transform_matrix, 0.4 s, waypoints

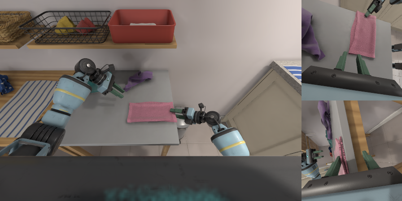R 501 -142 -16, 44 79 -42, 1 -47 -88, 64. L 556 161 100, -2 -62 -78, -100 0 3, 30. Base. Head 0 52. Camera 130 0 581, 62 0 -79, 0 -100 0
right matrix: 0.899 0.010 0.439 0.501 -0.382 -0.473 0.794 -0.142 0.216 -0.881 -0.421 -0.016; gripper: 0.064
left matrix: 0.024 -0.999 -0.024 0.556 -0.784 -0.004 -0.620 0.161 0.620 0.033 -0.784 0.100; gripper: 0.030
base: 0.000 0.000 0.000
head: 0.000 0.906

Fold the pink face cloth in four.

right matrix: 0.899 0.008 0.439 0.501 -0.382 -0.477 0.792 -0.167 0.216 -0.879 -0.425 -0.017
left matrix: 0.024 -0.999 -0.024 0.556 -0.785 -0.004 -0.620 0.161 0.620 0.034 -0.784 0.100
